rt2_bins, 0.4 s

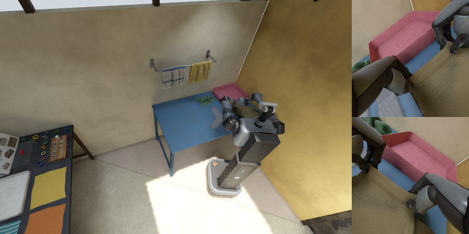R 728 -197 66, -20 6 -98, 83 55 -14, 2, tips 13 37 123, 24 52 125, 6 57 127, -13 47 121. L 663 -65 65, -9 -19 -98, -96 -26 14, 0, tips 14 -42 122, 24 -52 125, 6 -54 127, -13 -48 121. Base. Camera -811 690 1469, 66 1 -75, 7 -100 5

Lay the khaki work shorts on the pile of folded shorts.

0 129 129 122 130 122 128 254 128 128 128 128 128 128 128 128 128 128 128 128 129 128 122 130 122 128 255 128 128 128 128 128 128 128 128 128 128 128 128 128 128 128
